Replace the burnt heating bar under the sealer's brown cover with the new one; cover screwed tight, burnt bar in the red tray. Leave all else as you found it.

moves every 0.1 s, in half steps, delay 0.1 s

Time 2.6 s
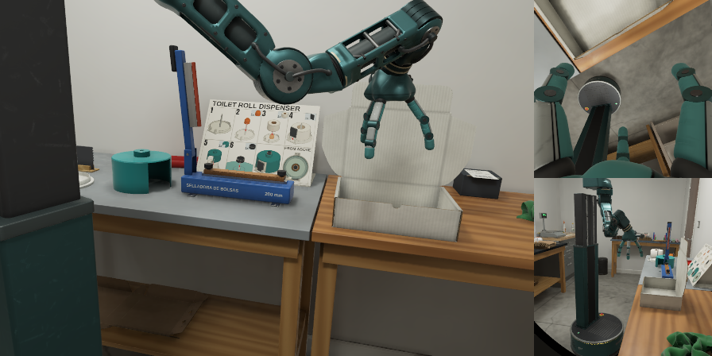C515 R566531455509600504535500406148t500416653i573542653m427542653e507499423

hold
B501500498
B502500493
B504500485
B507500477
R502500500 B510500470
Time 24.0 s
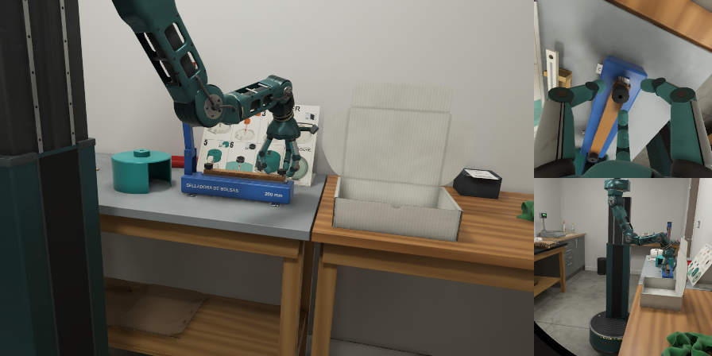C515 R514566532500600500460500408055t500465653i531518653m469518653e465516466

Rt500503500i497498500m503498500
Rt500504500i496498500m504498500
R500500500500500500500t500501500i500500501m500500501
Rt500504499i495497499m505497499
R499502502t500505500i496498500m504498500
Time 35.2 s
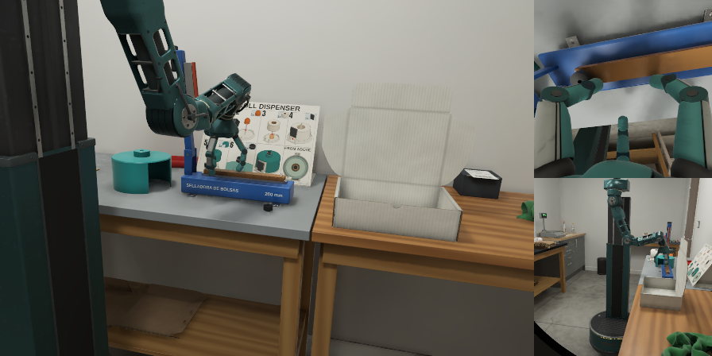C515 R469567534500600500562500422081t500458651i545526652m455526652e451521463

R481500515t500488501
R473500499t500489501
R470500487t500491500
R469502475t500496500
R475502467
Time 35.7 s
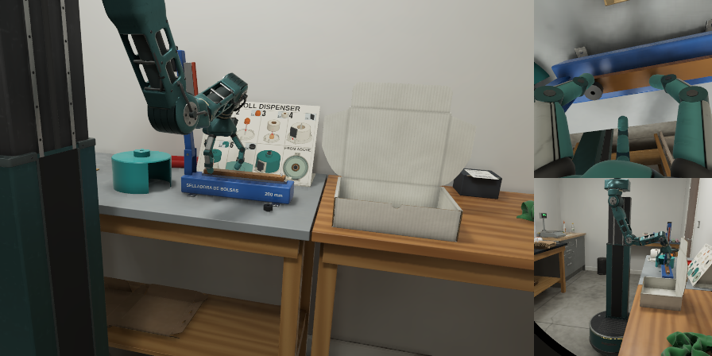C515 R466567538500600500561500421091t500442653i545526652m455526652e450521464

R487500464t500505500
R497500466t500508500
R510500475t500509500
R523500486t500510500
R532502490t500509500
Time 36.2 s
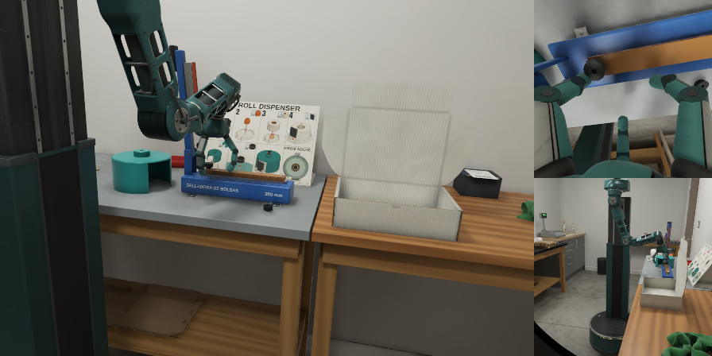C515 R462567531500600500562500421092t500442652i545526652m455526652e448524458

R539500492t500509500
R536500497
R524500498t500501500
Rt500497500
Rt500496500
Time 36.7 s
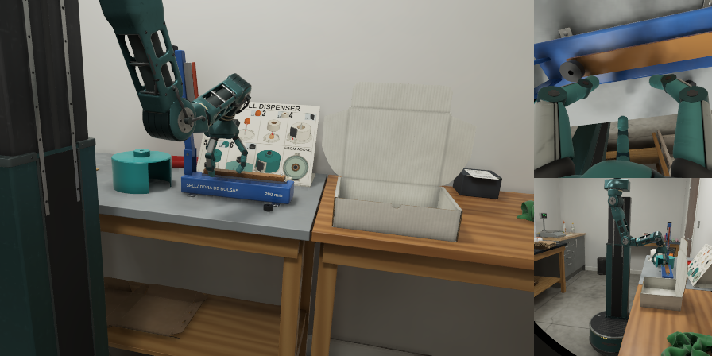C515 R470567529500600500562500421085t500452653i545526652m455526652e450523458

hold
hold
R498500523
R497500544
R495500547
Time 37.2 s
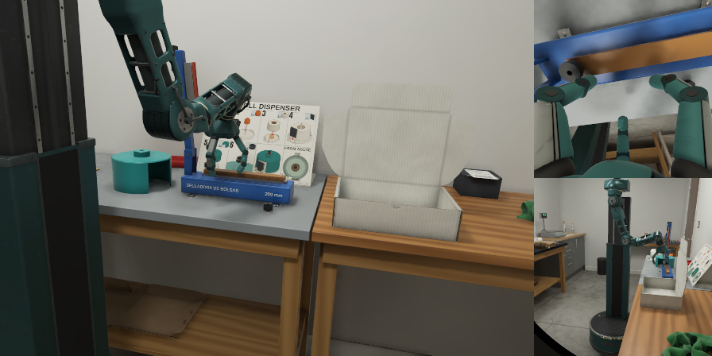C515 R470567530500600500561500421087t500448653i545526652m455526652e451523459

R492500535t500493500
R485502522t500490500
R476502510t500489500
R470502497t500491500
R469500483t500493500
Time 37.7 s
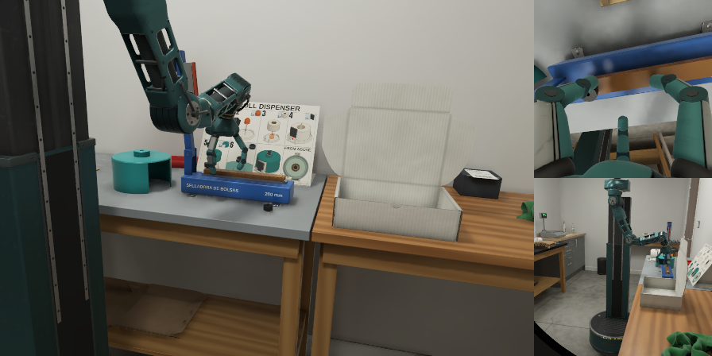C515 R468567538500600500561500421087t500449652i545526652m455526652e451520465

R472500472t500498501
R480500468t500502501
R490502468t500506501
R497502470500498502500t500509500
R492500477511500510500t500510500
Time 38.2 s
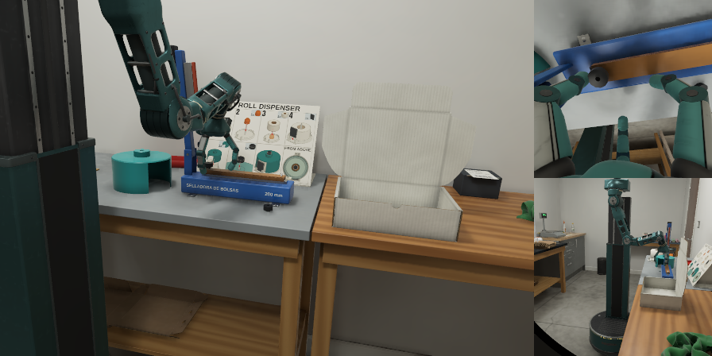C515 R462566534500600500561500421093t500439653i545526652m455526652e448523460

R486496487520500515500t500510500
R482496511516500513500t500504500
R486498534t500499500
R502498547t500498500
R516500546
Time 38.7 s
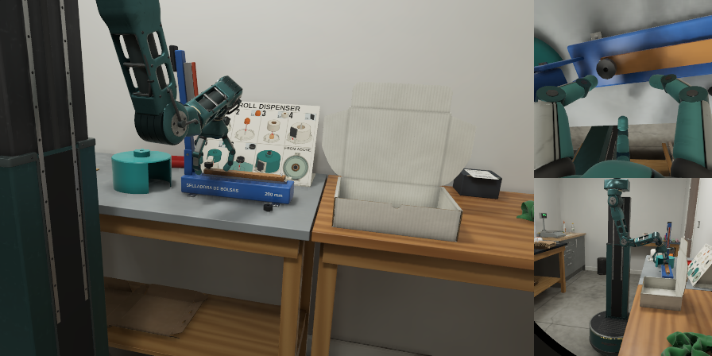C515 R459566534492599510561513422087t500449653i545526652m455526652e447524456

R518500529
hold
hold
hold
hold
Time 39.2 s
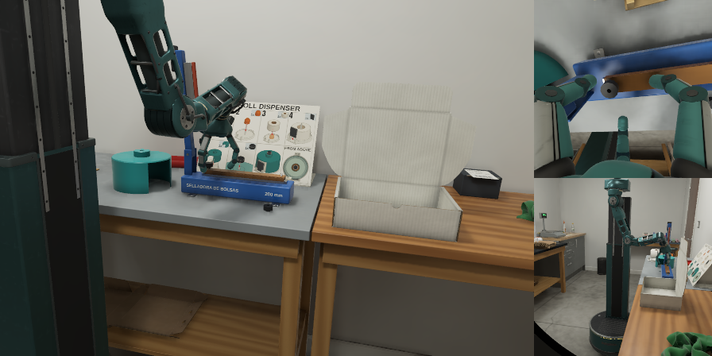C515 R462566540492599510561512422087t500448653i545526652m455526652e450522462

hold
R500502502
R500502502
hold
hold
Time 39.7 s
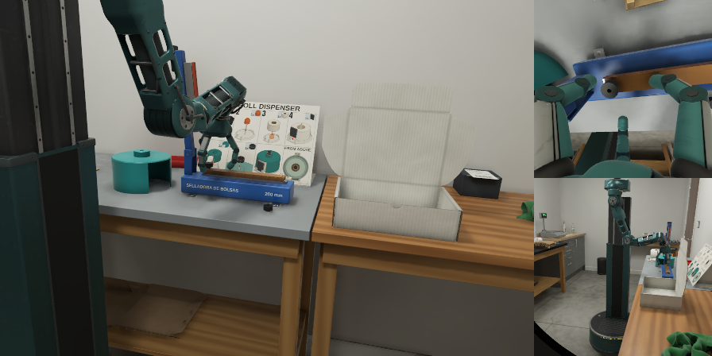C515 R462566540492599510561512422087t500448653i545526652m455526652e450522461

R492500508508504506500t500503500i498499500m503499500
R485502516515508511500t500508500i493496500m507496500
R485502516515512511500t500512500i490494500m511494500
R489502513512512507500t500512500i490494500m510494500
R492502510507514504500t500512500i490494500m510494500
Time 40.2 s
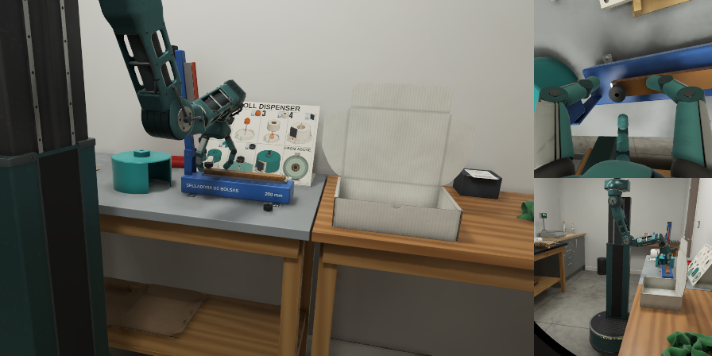C515 R459566543488598518556522420073t500455653i539523652m461523652e449523459

R494504508503514503500t500512500i490494500m510494500
R495502503502510501500t500502500i497498500m502499500
Rt500506498i493496498m507496498
R500502500500500500500t500509497i490494497m510494497
hold
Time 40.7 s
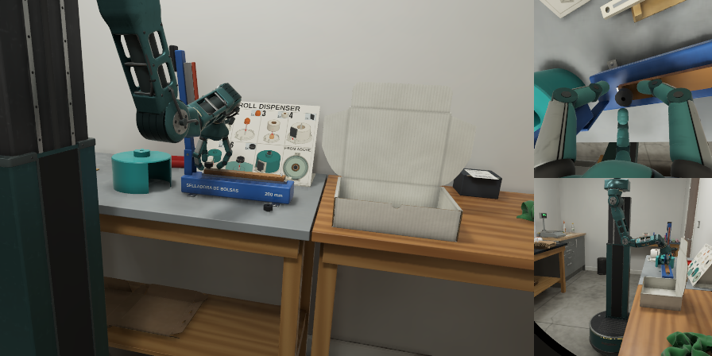C515 R458567545487597523548526416048t500468652i528516652m472516652e447524457

Ri493496498m507496498
Rt500495503i504502503m496502503
Rt500494503
R500498498
R501498498
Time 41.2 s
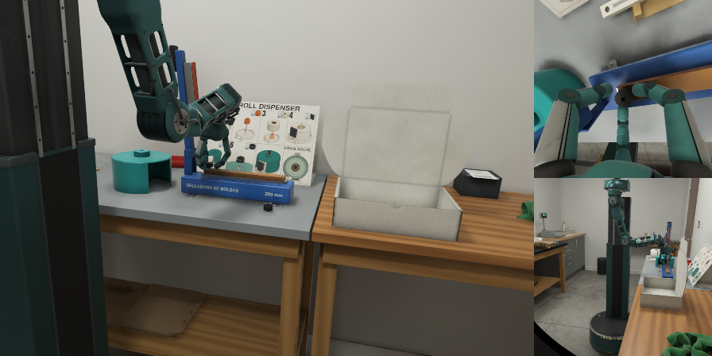C515 R458567545487597522548526416036t500473652i523513652m477513652e447524457

R501500498
hold
hold
Rt500507500i495497500m505497500
R500502500t500512500i490494500m510494500
Rt500505499i497498499m504498499
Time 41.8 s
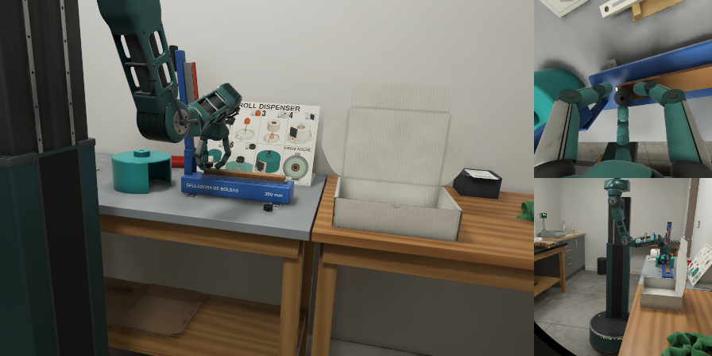C515 R458567544487597522548526416034t500475653i522513653m478513653e447524457

Rt500505498i493496497m507496497
R500500500500490500500t500509496i488493494m512493494
R500500500500476500500t500514494i483490491m517490491
R500498500500464500500i484491492m515491492
R500498502500456500500
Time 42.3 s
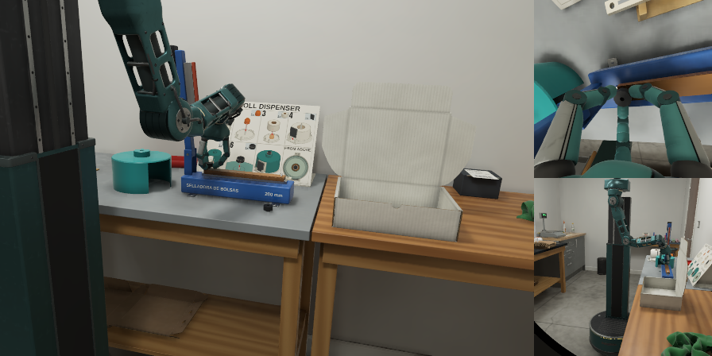C515 R458567544485597521557526422021t500481652i516509651m484509651e448523459

R502498501500452500500
R502498501500450500500
R500498502500452500500
R500498502500452500500
R500498502500452502500
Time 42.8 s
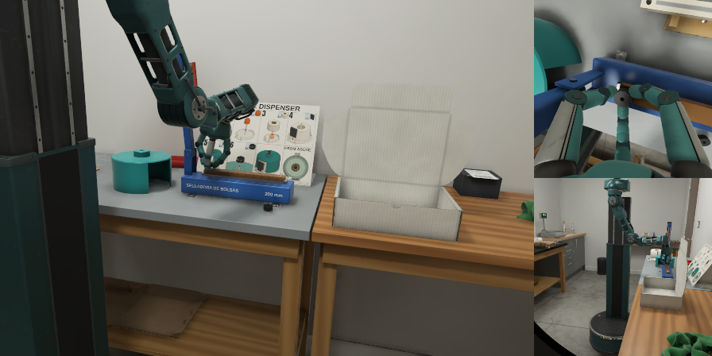C515 R458567545478597513584525453021t500481652i516509652m483510652e455518469

R500498502500452500500
R500496502500452500500
R500496502500452500500
R500498502498460500500
R500496502500468500500
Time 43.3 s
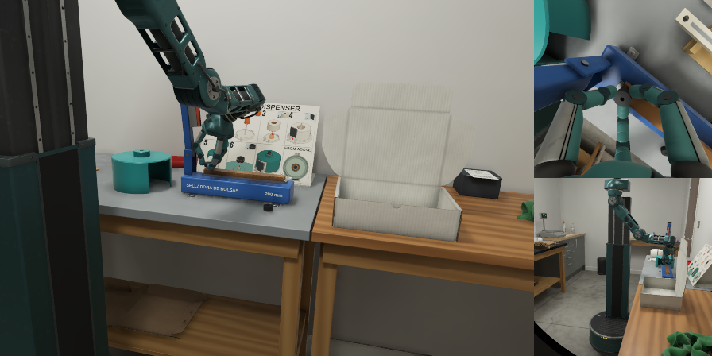C515 R458567545474597502596526493021t500481652i516509652m483510652e461508482

R500492500500482500500
R500490500
hold
hold
Rt500509496i488492494m511493495
R500494500t500503499i496497498m504498498
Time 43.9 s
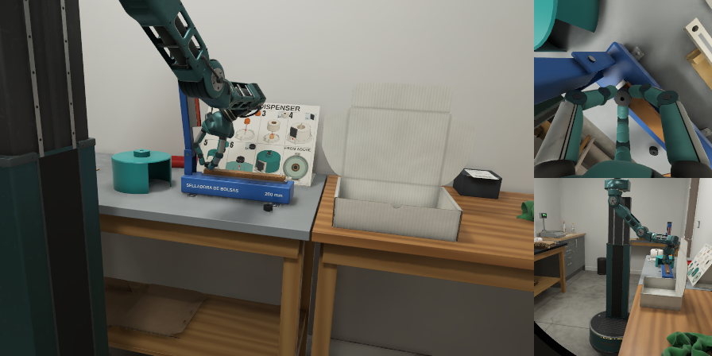C515 R458567545474597499597526503022t500481652i516509652m483510652e462503487

Rt500499500i501500500m499500500
R500496500500502500500t500499500
R501500498500512500500t500498499i502501499m499500499
R503506497500524500500t500498499m499501499
R503506495500536500500t500496500i504502500m497502499
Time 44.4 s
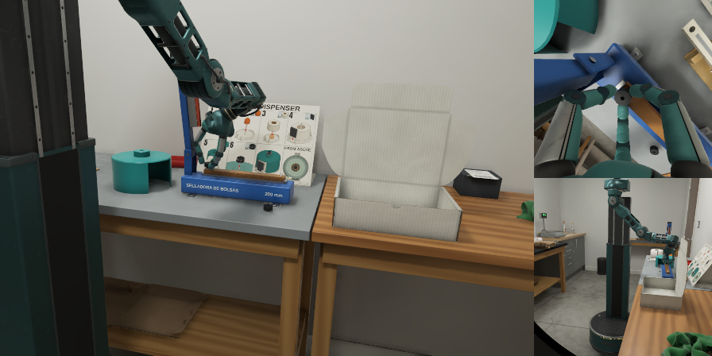C515 R458566545474597500597526500026t500479652i518510652m481511652e462503486

R501502496500544500500m498501500
R499502496500548500500
R499500496500548500500t500499500m499500500
R499500496500548500500t500499500i501501500
R497500497500548500500
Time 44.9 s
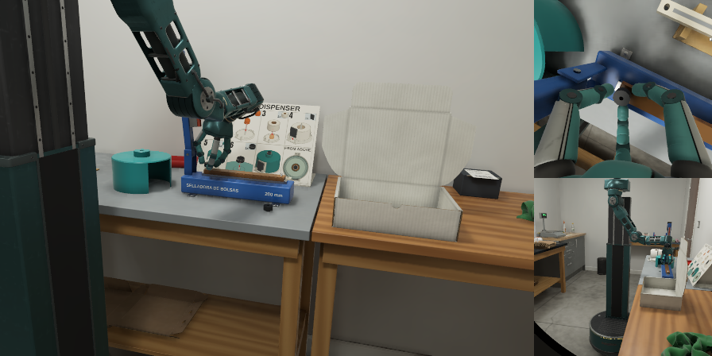C515 R458567545476597509590525464033t500475652i521512652m479512652e458514474

R498502499500548500500m499501501
R498502499502548500500
R498500499502548500500i501500501
R496500499500546500500t500499500
R498500500500540500500
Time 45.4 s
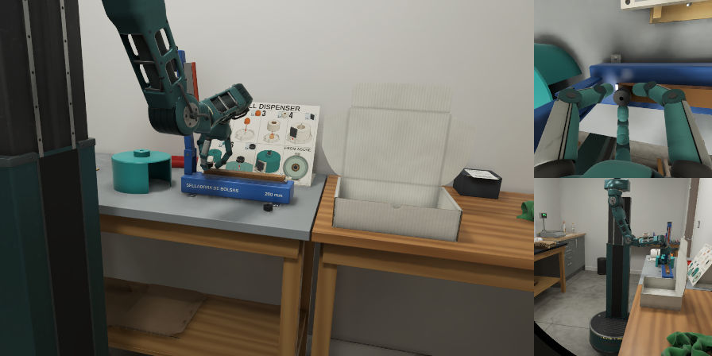C515 R458567544482597519566526429035t500475652i522513652m477513653e451522462

R498500500500532500500
R500500500502518500500
hold
hold
R500500500
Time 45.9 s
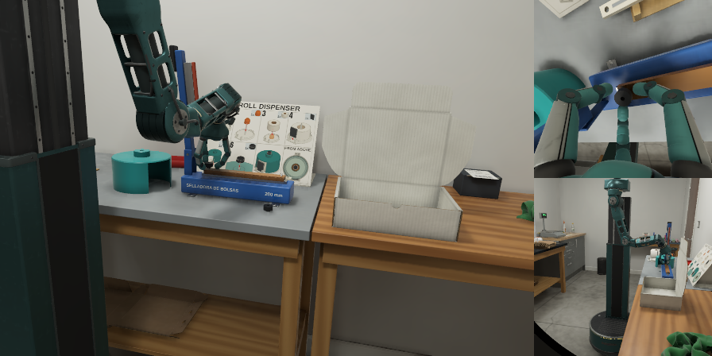C515 R458567545487597523548526416036t500474652i523513653m477513653e447524457

Rt500502501i497498500m503498500
R500502500498500500500t500507501i492495500m508496500
R500502498t500511500i495497500m506496500
Rt500506500i495497500m505497500
R500500500500498500500t500502499i497498499m503499499
R500502500500488500500t500506497i491495496m509495496
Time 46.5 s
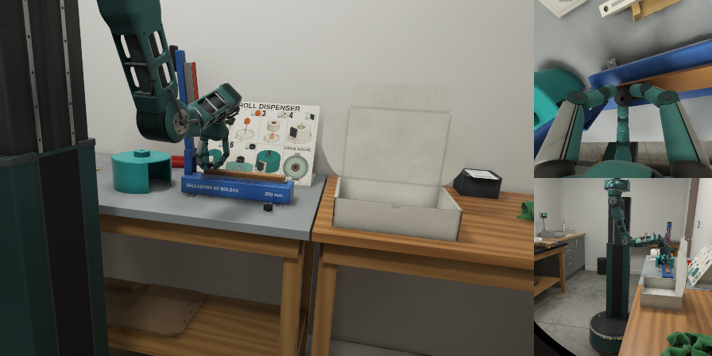C515 R458567544487597522548526416024t500480654i518510653m482510653e447524457

R500502500500476500500t500511494i485491492m514492492
R500500500500464500500t500514493i482490490m517490490
R500500502500456500500
R502498501500452500500
R502498501500450500500
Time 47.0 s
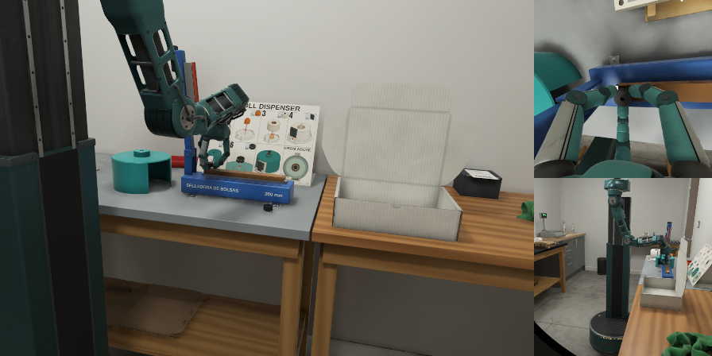C515 R458567545483597519566525430021t500481652i516509652m484509652e451522462

R500498502500450500500
R500498502500452502500
R500498502499452502500
R500498502498452500500
R500498502500452500500
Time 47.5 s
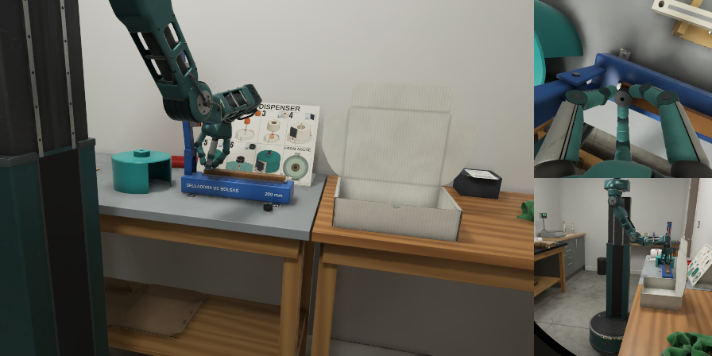C515 R458567545476597509590526465021t500481652i516509652m484509652e458514474

R500498502500454500500
R500496502500460500500
R500496500500468500500
R500494500500482500500
R500492500
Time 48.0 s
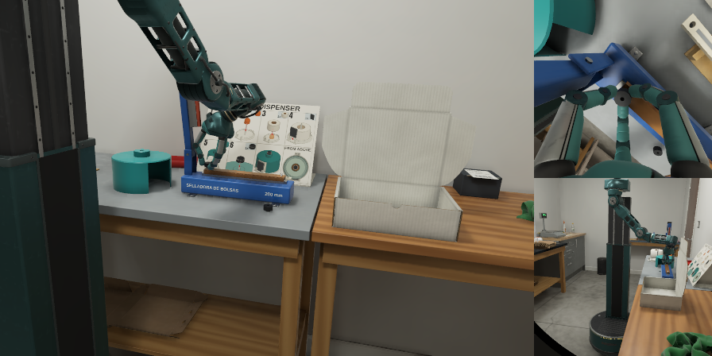C515 R458567545475597500597525500021t500481652i516509652m484509652e462503486

R500492500500498500500
R500492500
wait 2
Rt500507497i491495496m509495496
R500494500t500500499i500500501m501500500
Rt500499500i501500500m499500500
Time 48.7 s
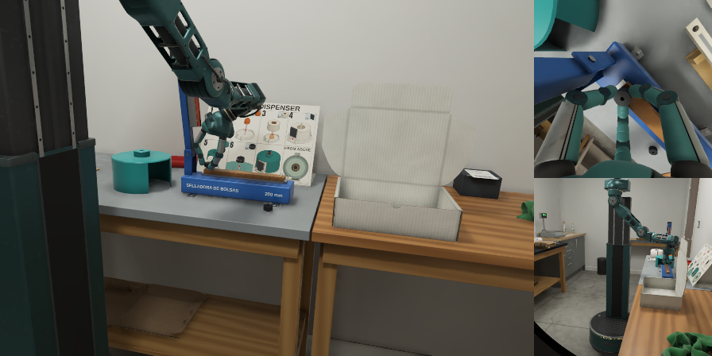C515 R458567545475597498597525504022t500481652i517510653m483510653e462502487

R500496500500502500500t500499500i501501499m499500499
R501502498500512500500t500498500i502501499m499500499
R503506497500524500500t500497500i502501500m499501499
R503506495500536500500t500495500i505503500m496502500
R501504496500544500500i504502500
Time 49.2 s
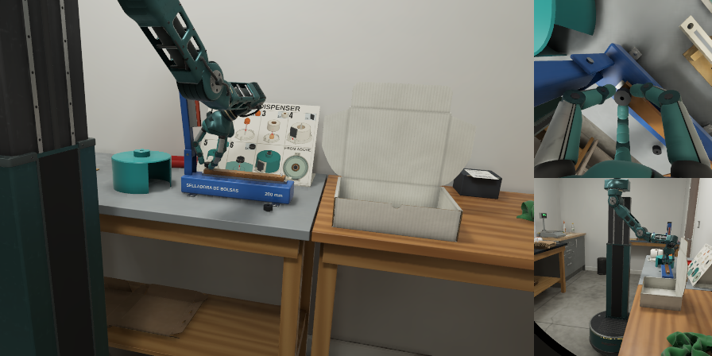C515 R458566545475597501597525496028t500478652i519511653m481511652e462505485

R499502494500548500500
R499500496500548500500
R499500496500548500500
R498500499500548500500
R498502499502548500500
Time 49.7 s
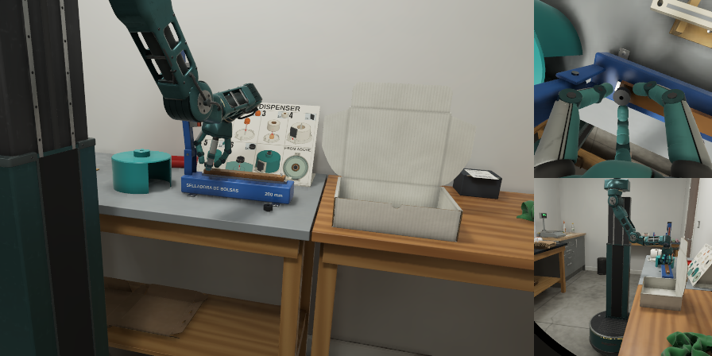C515 R458567544477597511587525457036t500474653i523513653m477513653e457516472

R498502499502548500500
R498500499500548500500
R496500499500548500500
R498500500500540500500
R498500500502530500500
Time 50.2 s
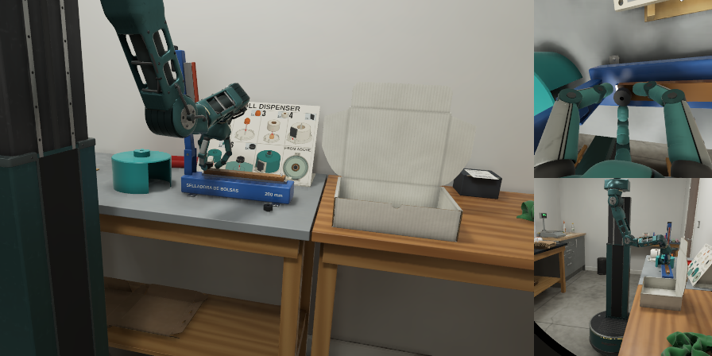C515 R458567544484597519560525424036t500474653i523513652m477513653e450523461

R500500500502518500500
hold
hold
R500500500
Rt500503500i498499500m503498500
Rt500509500i493496500m508495500
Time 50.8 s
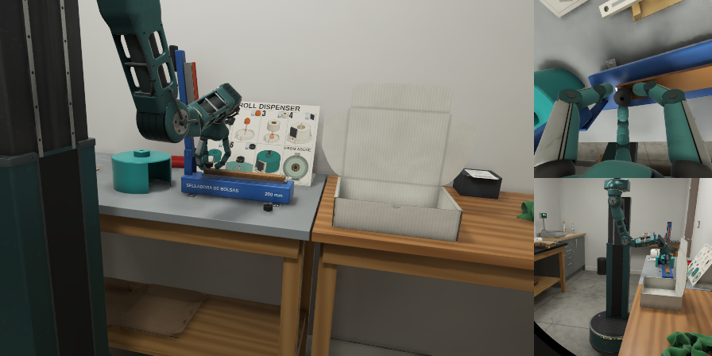C515 R458567544487597522548526416036t500474653i523513652m477513653e447524457

Rt500502499i498499499m503498499
Rt500506498i492495497m508495497
Rt500510495i487492493m513493493
Rt500509497i489493495m511493495
R500500500
Rt500508497m511494495
R500500500500498500500i489494495
R502500500500488500500
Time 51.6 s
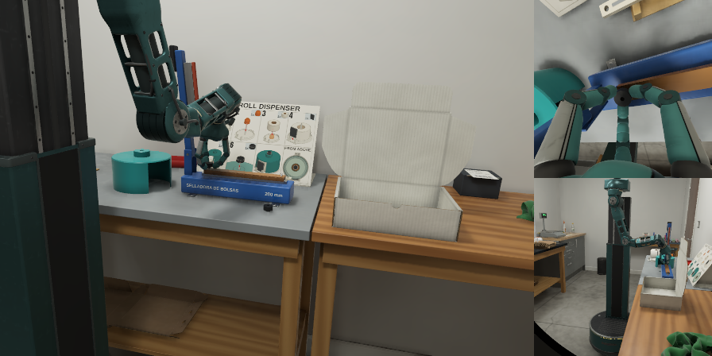C515 R458567544487597522549526416022t500481652i517510651m483510652e447524457

R502500500500476500500t500509496m511493494
R502500501500464500500m512493494
R502500501498456500500t500510495i488493494m513493493
R502498501498454500500i487493494
R500498502500452500500m513492493
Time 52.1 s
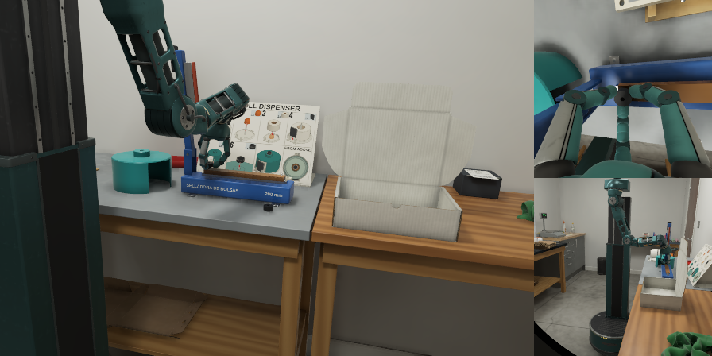C515 R458567544483597518567525430022t500481651i517510651m484509652e451522463

R500500502500452500500t500511495i485492492m515491492
R500500502500452500500
R500498502500452502500
R500498502498452500500
R500498502498452500500
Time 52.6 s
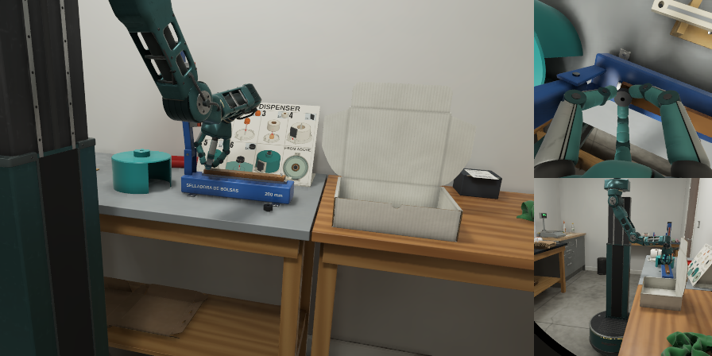C515 R458567545476597510590526465021t500481651i517510651m484509652e458514474

R500500502500452500500
R500500502500460500500
R500498500500468500500
R500494500500482500500
R500494500
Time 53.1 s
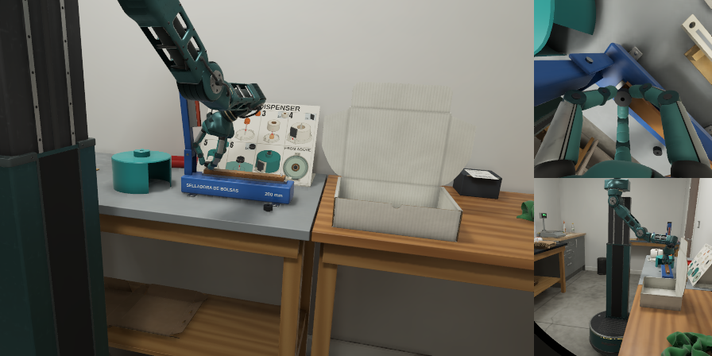C515 R458567545474597500597526501021t500481651i517510651m484509652e462503486

R500496500
hold
R500498500
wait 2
R500500500
R500498500500504500500
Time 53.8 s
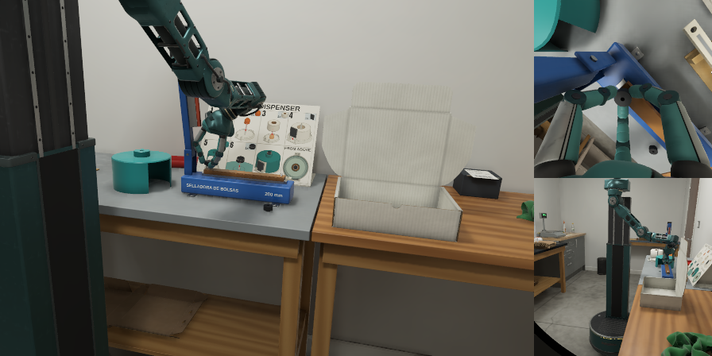C515 R458566545474597499597526503021t500481651i517510651m484509652e462502487

R500492498500514500500
R505490488500530500500
R514492467500546500500
R520494441500556498500
R517496419499560496500
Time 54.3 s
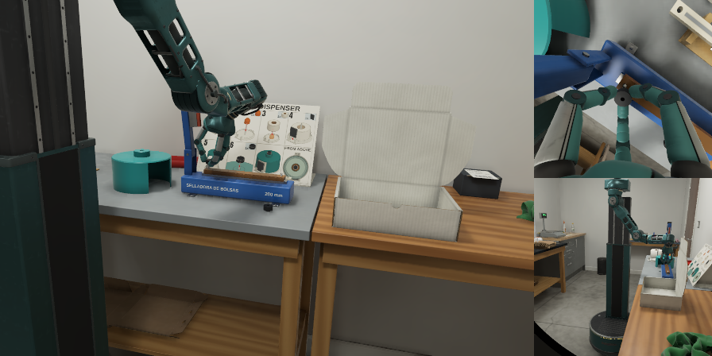C515 R460564541475597505594525479021t500481651i517510651m484509652e460510479

R508506403499560496500
R502522394497556495500
R500548411497544495500
R502576450497524497500
R502588483
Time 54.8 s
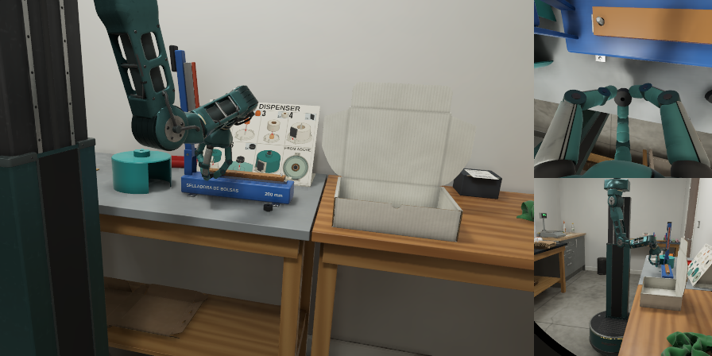C515 R462570518483598513576521438021t500481651i517510651m484509652e448526448

R502582500
R502562501500500498500
R500538500
R500520498
hold
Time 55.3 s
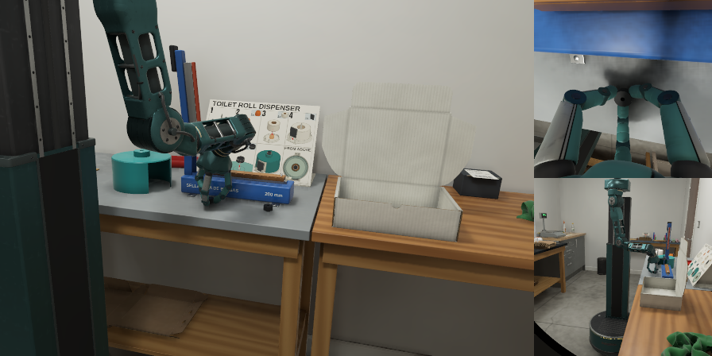C515 R462587517484598513575520437021t500481651i516510651m484509651e446527445

hold
hold
R500506500t500505498i492496497m507496497
Rt500501500i500500501m501500500
Rt500499500i501501500m499500500
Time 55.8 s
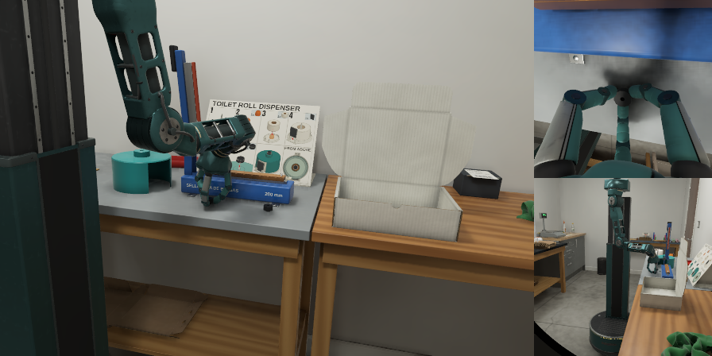C515 R462587517484598513575520437022t500480652i516510651m484509651e446527445

Rt500499499i502501500m499501500
Rt500499499i502501500m498501500
Rt500498500i503502501m497502501
Rt500491500i509505501m490506501
Rt500491501i512507502m488507502
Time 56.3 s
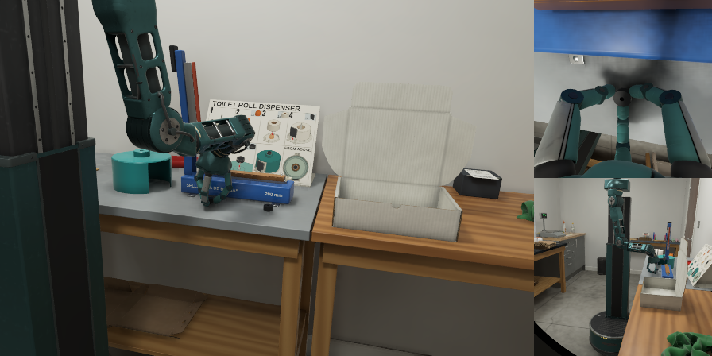C515 R462587517485598513575520437025t500477651i518510650m483510650e446527446

Rt500494501i513507503m487508503
R500502498t500498501i513507503m487507503
R500490498t500493500i517510502m482510502
R501472498498502500500i517510502m483510502
R505452503498518500500t500495500i510506501m490506501
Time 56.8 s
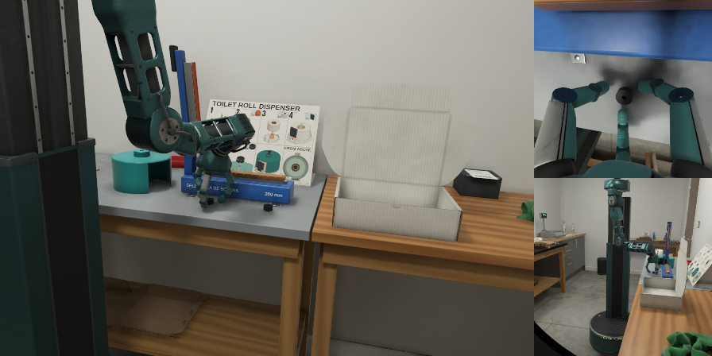C515 R462585517485598513575520437059t500466652i534520652m466520652e446527445

R509440504493536498500i498499500m502499500
R511446503491550496500i493496499m507496499
R516456506489558497500
R518462508489562497500i496498500m504498500
R518464508489562497500
